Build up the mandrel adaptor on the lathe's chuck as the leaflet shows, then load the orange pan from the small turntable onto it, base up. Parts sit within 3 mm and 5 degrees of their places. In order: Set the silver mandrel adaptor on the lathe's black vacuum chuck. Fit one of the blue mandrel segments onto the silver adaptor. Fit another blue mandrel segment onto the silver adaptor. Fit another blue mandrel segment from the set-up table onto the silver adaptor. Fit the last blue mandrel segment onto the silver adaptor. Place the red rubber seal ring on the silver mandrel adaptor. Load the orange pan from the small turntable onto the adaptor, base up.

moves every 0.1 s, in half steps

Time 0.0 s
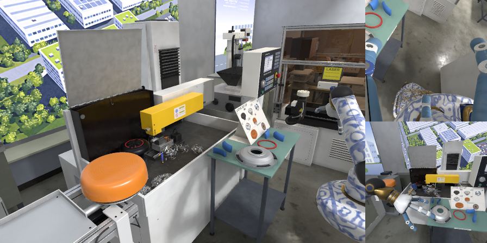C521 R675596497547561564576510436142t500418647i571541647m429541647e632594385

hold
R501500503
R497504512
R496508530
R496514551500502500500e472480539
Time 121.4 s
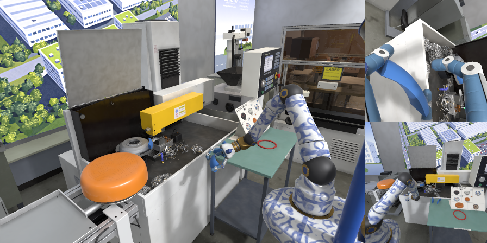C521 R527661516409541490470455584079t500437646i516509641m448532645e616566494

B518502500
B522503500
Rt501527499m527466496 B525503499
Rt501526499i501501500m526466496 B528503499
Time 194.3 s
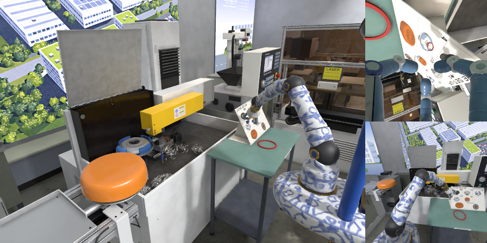C521 R621650630512575565456445571028t500478633i519511632m481511633e632563521

R609564508461492468500e522548550
R594566498459488476500e525548547
R578564490457482482500e528548542
R565560485457478491500e530548539
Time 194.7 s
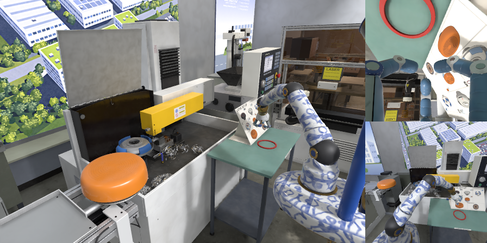C521 R642664629523588542441478578028t500478633i519511632m481511633e638573531

R551556481462476498500e532544533
R540550479465474505500e529542529
R527544481469472509500e529540526
R519538483474472513500e527536521
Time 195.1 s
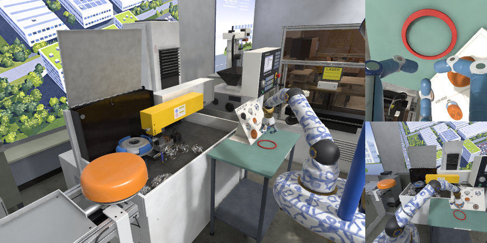C521 R650675625515597521427496568028t500478633i519511632m481511633e644582537

R514530485478476513500e525532517
R509522489484478511500e521528512
R505518491488482512500e517522510
R503514495492486509500e512518507
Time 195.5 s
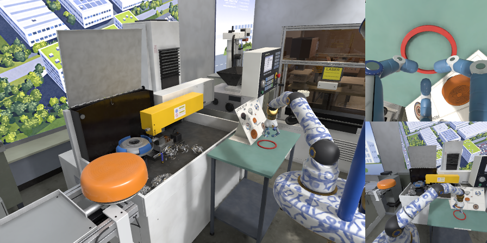C521 R651681622503599510417497556028t500478633i519511632m481511633e648588540

R502506497497492505500
hold
hold
hold
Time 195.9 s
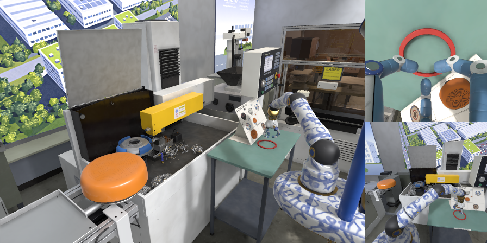C521 R652682621501600509415496553028t500478633i519511632m481511633e649589540

R500506496497500501500
R501514487
R500528477495500501500
R499538467491500499500
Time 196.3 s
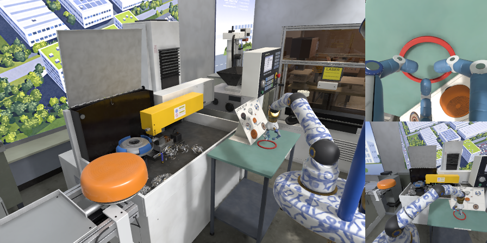C521 R652686618500600506415497553028t500478633i519511632m481511633e650589540

R498548464490500501500
R497550466490500501500
R499548474
R500540484496500500500
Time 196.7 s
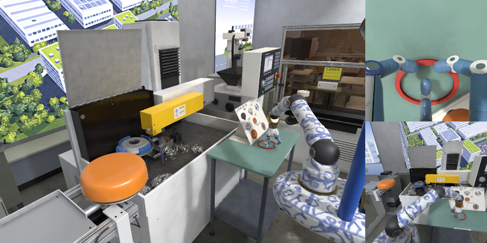C521 R651696611500600500415500553028t500478633i519511632m481511633e650592541

R501528491
R499516497
hold
hold
